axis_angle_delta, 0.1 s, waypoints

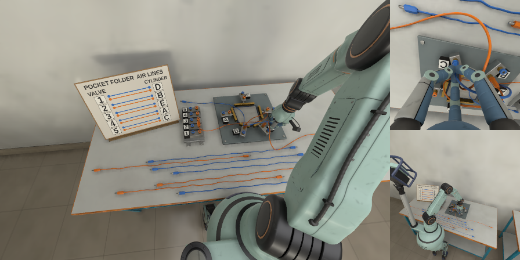R 400 -225 899, 0 1 -100, 31 95 1, 0, tips 0 -6 148, 5 4 148, -8 5 148. Base. Head -5 60. Camera 34 205 1551, 50 -4 -86, -9 -100 0

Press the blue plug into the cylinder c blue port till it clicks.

position: -0.1 0.0 0.5; rotation: -0.30 0.56 0.77 0.3; gripper: 0.8; thumb: 0.0 -1.3 -0.2; index: 1.1 0.5 -0.2; middle: -0.8 0.4 -0.2
base: 0.0 0.0 0.0
head: -0.4 -0.3
